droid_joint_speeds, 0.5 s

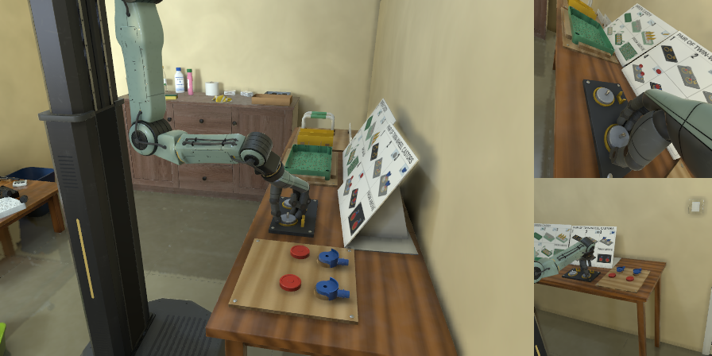R joints 19 -7 106 32 -79 -60, 472 -14 835, 0 0 -100, 76 65 0, 45, tips 19 23 149, 31 87 150, 8 87 150, -14 51 68. Torso joints 745. Base. Camera 515 -1022 1363, -10 92 -38, 99 11 1

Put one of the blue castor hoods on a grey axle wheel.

[0.00, 0.00, 0.00, 0.00, 0.00, 0.00, 0.47, 0.000, -0.010, 0.000, 0.000, 0.016, 0.000, 0.000, 0.016, 0.000, 0.000, -0.006, 0.021, 0.000, 0.000, 0.000, 0.000]
